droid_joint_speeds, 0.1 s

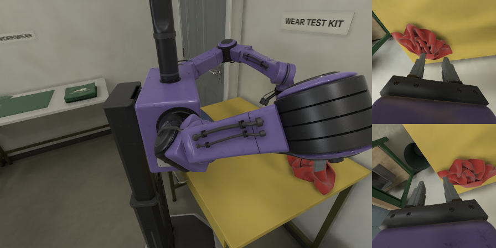R joints 135 38 44 118 -60 -68 84, 487 -160 1038, 25 0 -97, -2 100 0, 45. L joints 107 32 78 106 -67 -95 101, 516 69 1059, 32 1 -95, 4 100 3, 42. Torso joints 802. Base. Camera 89 -605 1502, 0 85 -53, 100 -4 -8

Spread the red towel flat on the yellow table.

[-0.34, -0.16, 0.07, -0.41, 0.10, 0.04, -0.46, 0.52, -0.07, -0.16, -0.10, -0.07, -0.26, -0.03, -0.40, 0.50, 0.000, 0.000, 0.000, 0.00]
